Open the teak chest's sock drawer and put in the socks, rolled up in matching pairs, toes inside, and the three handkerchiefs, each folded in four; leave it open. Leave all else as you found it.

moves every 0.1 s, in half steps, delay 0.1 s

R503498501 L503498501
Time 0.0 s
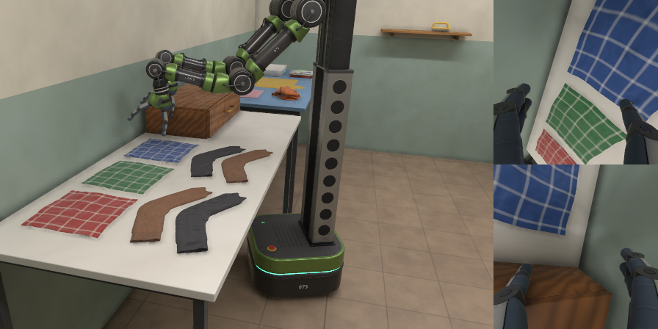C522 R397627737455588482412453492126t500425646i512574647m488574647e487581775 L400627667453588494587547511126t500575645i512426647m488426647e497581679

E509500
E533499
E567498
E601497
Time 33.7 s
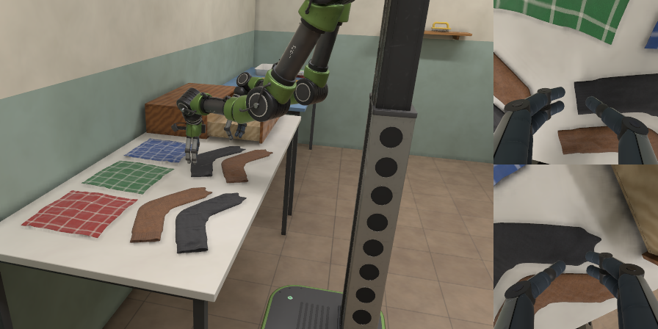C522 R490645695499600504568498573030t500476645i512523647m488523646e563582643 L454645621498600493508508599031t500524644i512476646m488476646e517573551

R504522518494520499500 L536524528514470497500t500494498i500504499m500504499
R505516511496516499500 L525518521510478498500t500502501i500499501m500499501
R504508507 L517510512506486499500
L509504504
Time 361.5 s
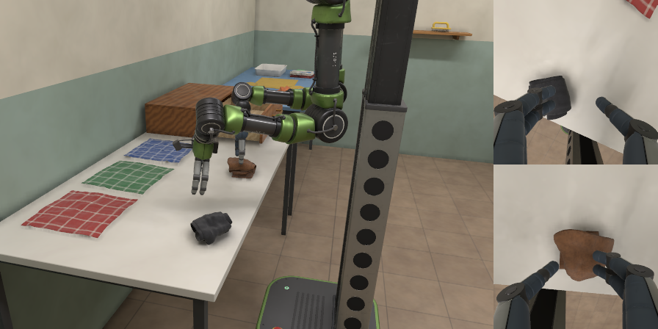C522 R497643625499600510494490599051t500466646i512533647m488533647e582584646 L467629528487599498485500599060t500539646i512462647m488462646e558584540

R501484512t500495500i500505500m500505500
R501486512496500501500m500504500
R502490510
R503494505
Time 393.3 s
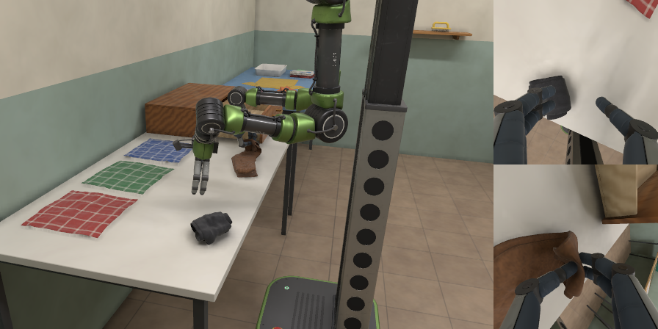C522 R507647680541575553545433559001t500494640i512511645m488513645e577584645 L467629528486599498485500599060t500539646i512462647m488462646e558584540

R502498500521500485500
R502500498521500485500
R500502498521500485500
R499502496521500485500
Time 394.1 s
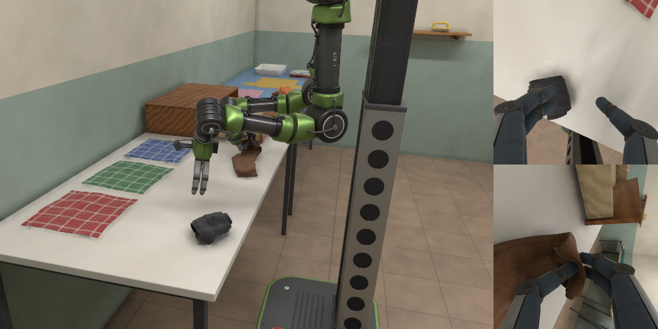C522 R507647680553551568531414540001t500495639i512512645m488513646e567584645 L467629528486599498485500599060t500539646i512462647m488462646e558584540

R494508491519500485500
R491518486
R488528482503500497500
R487530480495500505500
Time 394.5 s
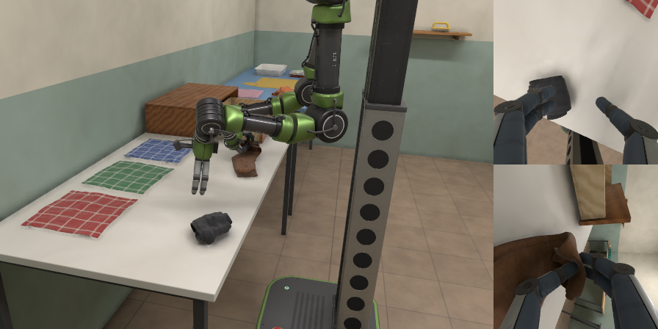C522 R506649678556538573523408530001t500495639i512512645m488514646e560583645 L467629528486599498485500599060t500539646i512462647m488462646e558584540

R490526482486500511500
R491518486483500514500
R493512489481500515500
R497506495484500512500
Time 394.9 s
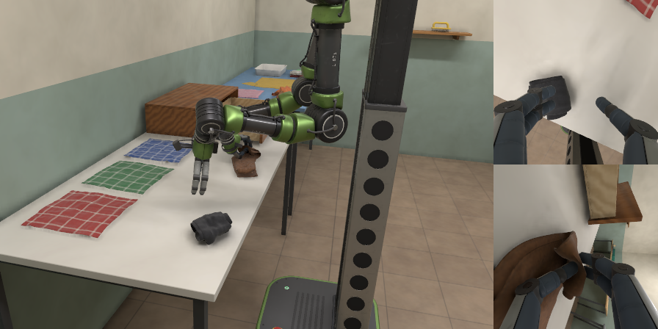C522 R504653675555544571527410535001t500495639i512512645m488514646e559583645 L467629528487599498485500599060t500539646i512462647m488462646e558584540

R499504496490500509500
R500500498493500506500
hold
hold
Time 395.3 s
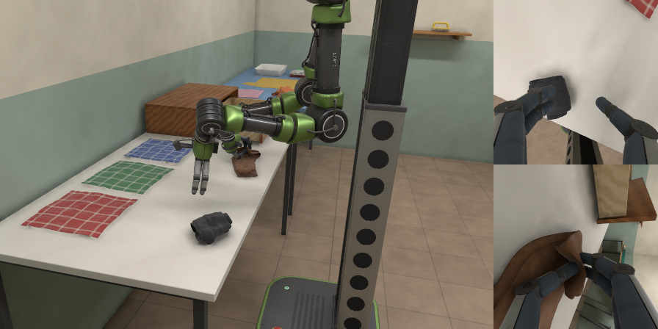C522 R503655674552552568532415541001t500495639i512512645m488513646e561583645 L467629528486599498485500599060t500539646i512462647m488462646e558584540

hold
hold
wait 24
R500500500495500505500
R500500498488500509500
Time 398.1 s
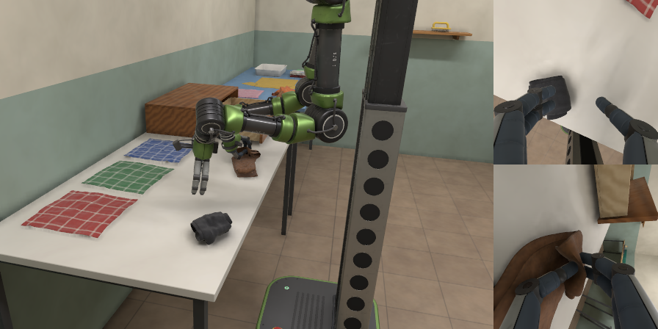C522 R503654674552553567532415542001t500495639i512512645m488513646e562583645 L467629528487599498485500599060t500539646i512462647m488462646e558584540

R500502498482500512500
R499500496481500515500
R499500496483500514500
R500498498483500514500
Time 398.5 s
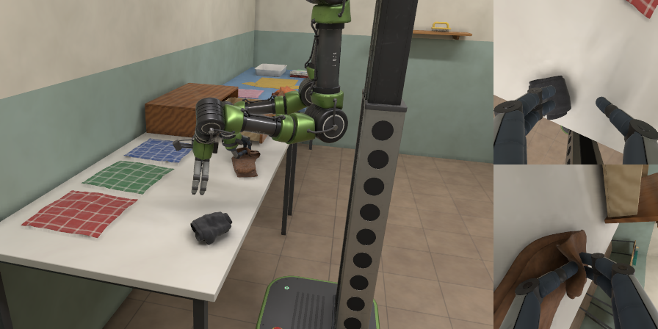C522 R502655673548563562538422550001t500495640i512512645m488513646e565584645 L467629528486599498485500599060t500539646i512462647m488462646e558584540

R500498498483500514500
R500496498483500514500t500516492i500480491m500480491
R502498500485500514500t500511495i500485493m500485493
R502496500483500514500t500510496i500487494m500486494
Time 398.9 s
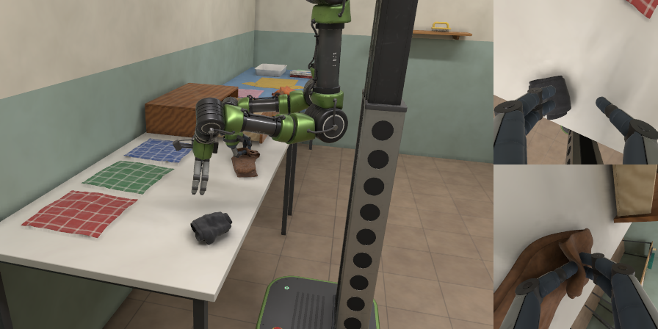C522 R502655673542572555544431557001t500494640i512512645m488513646e569584646 L467629528487599498485500599060t500539646i512462647m488462646e558584540

R502498500477500517500t500505499i500491496m500490496
R499496496470500523500t500494503i500500499m500499499
R497496497465500526500t500487505i500507501m500505501
R499496496463500527500t500487504i500508501m500506501
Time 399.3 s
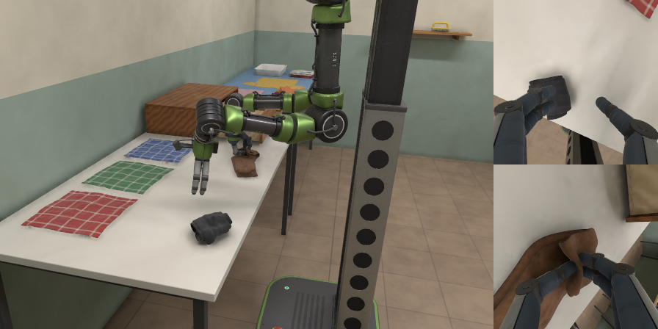C522 R501655672534583544551444566005t500491642i512512645m488513645e574584645 L467629528487599498485500599060t500539646i512462647m488462646e558584540

R500496498463500529500t500487503i500509501m500508501
R502498500465500528500t500494501i500505501m500505501
R502498502465500528500t500498500
R502498502465500528500m500501500
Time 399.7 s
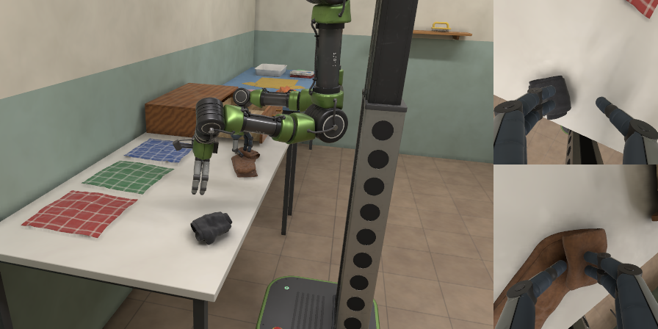C522 R501655671520595525558468575026t500478646i512521647m488520647e580584643 L467629528486599498485500599060t500539646i512462647m488462646e558584540

R502498502463500529500
R502498502465500526500
R502498502475500518500
hold
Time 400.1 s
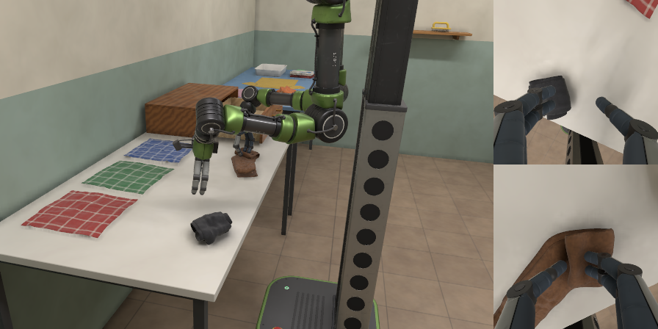C522 R501655671504600505561494579026t500478645i512521647m488521647e583583641 L467629528486599498485500599060t500539646i512462647m488462646e558584540

hold
hold
hold
R505490503500500502500t500498500i500501500m500501500
R508478506498500502500t500497500i500502500m500503500
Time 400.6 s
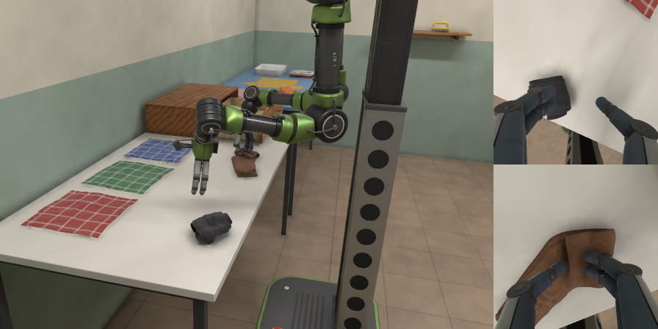C522 R500655671502600502561497579026t500478645i512521647m488521647e583583640 L467629528487599498485500599060t500539646i512462647m488462646e558584540

R510470508497500503500
R510468510497500503500t500497500i500504500m500504500
R513470513495500505500
R517474519493500506500t500497500i500504500m500503500
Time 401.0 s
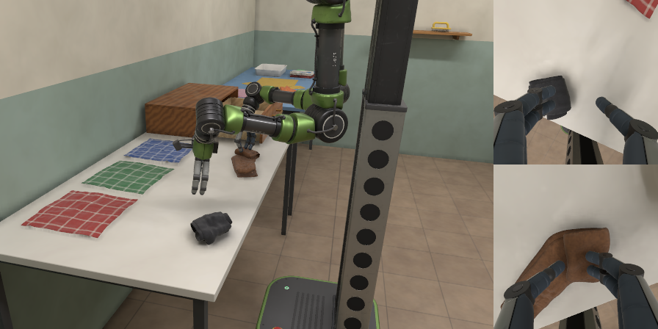C522 R502650673500600500561500579032t500475646i512524647m488524647e583583639 L467629528487599498485500599060t500539646i512462647m488462646e558584540

R519476522491500506500
R519478522491500506500t500498500m500502500
R514484517
R508490508497500503500
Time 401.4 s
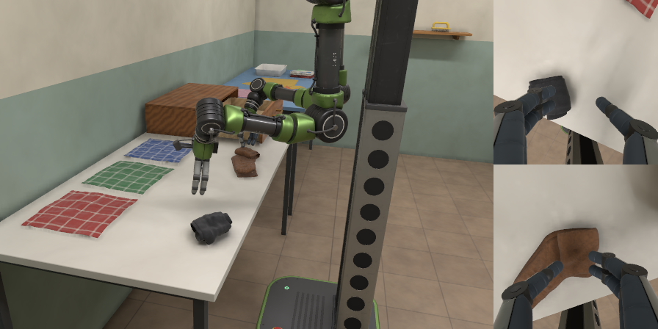C522 R504646676496600495561506579037t500472646i512527647m488527647e583583638 L467629528487599498485500599060t500539646i512462647m488462646e558584540

hold
hold
hold
R508502506497500503500
R511504512493500506500t500499500i500501500m500501500
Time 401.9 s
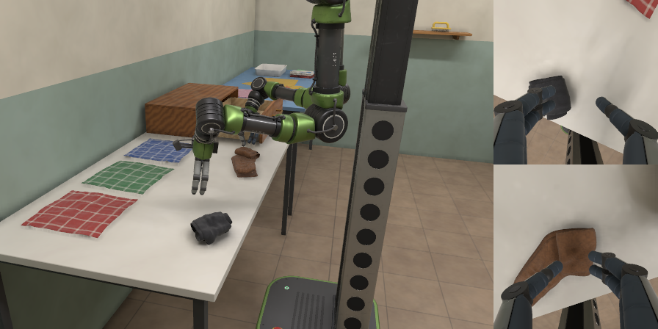C522 R505645677496600494561507579038t500472646i512527647m488527647e583583638 L467629528487599498485500599060t500539646i512462647m488462646e558584540

R517510519490500509500
R519516522486500511500t500498500i500502500m500502500
R520526524483500514500t500498500
R517534521481500515500
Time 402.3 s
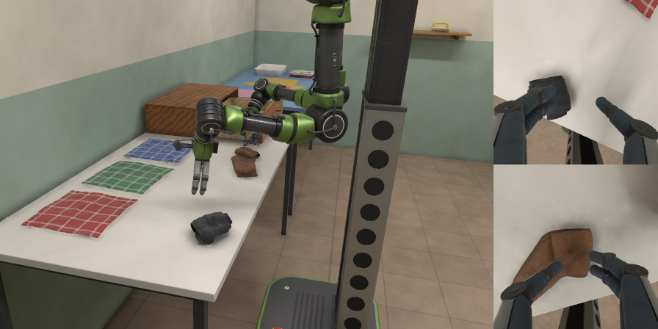C522 R507647679492599489560514579040t500471646i512528647m488528647e582583638 L467629528486599498485500599060t500539646i512462647m488462646e558584540

R511540514488500509500
R507542505498500500500
R504538499507500494500
R502532498509500494500
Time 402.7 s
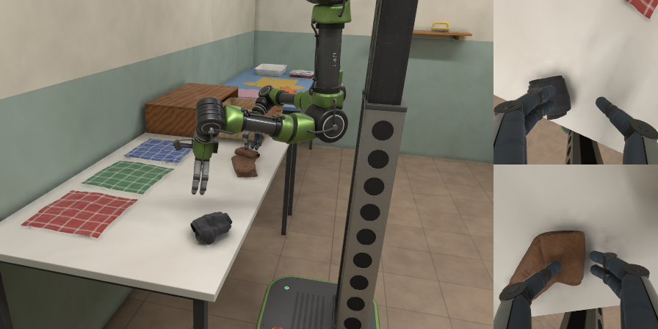C522 R508653682486597481559523577042t500470646i512529647m488529647e579584640 L467629528486599498485500599060t500539646i512462647m488462646e558584540

R502520498507500496500
hold
R502502500
hold
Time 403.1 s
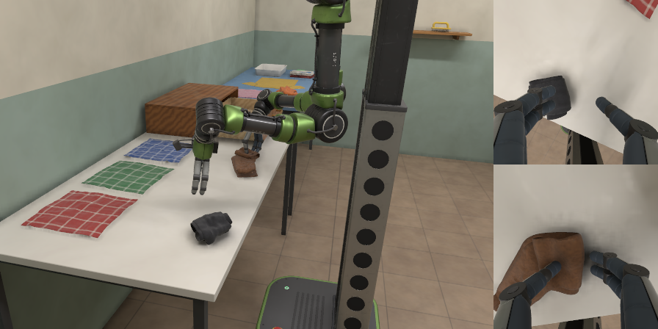C522 R508658681489598485560519578042t500470646i512529647m488529647e579584640 L467629528486599498485500599060t500539646i512462647m488462646e558584540

Rt500501500
hold
Rt500503499i500497499m500498499
R500500498498500500500t500509498i500492498m500493498
R499500496497500503500t500502500i500498500m500498500
R497500497495500503500t500511497i500491498m500491498
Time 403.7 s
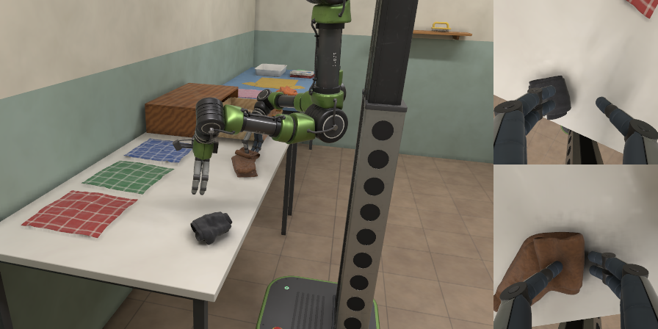C522 R508658681488598485560519578034t500474645i512525646m488526646e579584640 L467629528487599498485500599060t500539646i512462647m488462646e558584540

R499500496495500503500t500501501i500499501m500499501
R497500497495500503500t500506499i500495499m500496499
R499500494495500505500t500516495i500487497m500488497
R499500494t500527487i500478491m500478492
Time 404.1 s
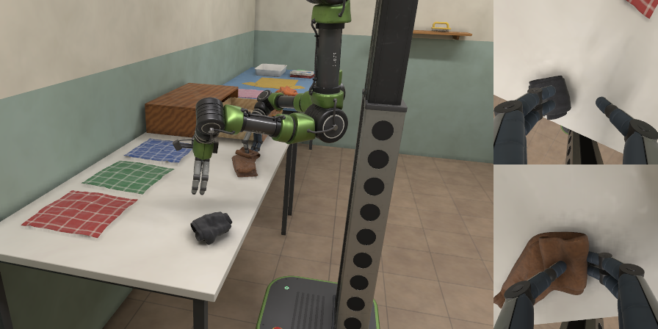C522 R508658681487597482559523577026t500479644i512521646m488522646e578584640 L467629528487599498485500599060t500539646i512462647m488462646e558584540

R499500494493500506500t500527487i500478491m500478492
R497500495490500509500t500518491i500483493m500483494
R497500497488500511500t500517492
R497500497486500511500i500483494
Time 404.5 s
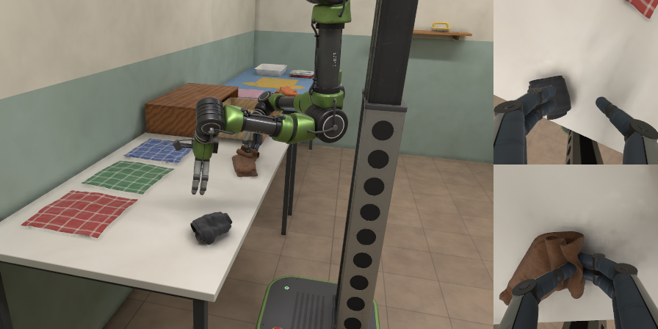C522 R507658680483596478558528576002t500492639i512511643m488510643e578584641 L467629528486599498485500599060t500539646i512462647m488462646e558584540

R499500494486500511500t500518490i500483493m500484493
R498500492484500512500t500519490i500482493m500484493
R499498494i500482492m500484493
R496498493498500500500
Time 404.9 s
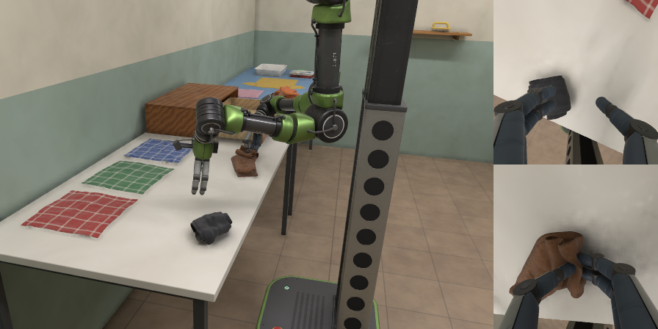C522 R506658679477593470556538573001t500492640i512510644m488510643e577584642 L467629528487599498485500599060t500539646i512462647m488462646e558584540

R496496493507500494500t500520489m500484493
R496496491512500489500i500482492m500483493
R496494493512500491500
hold
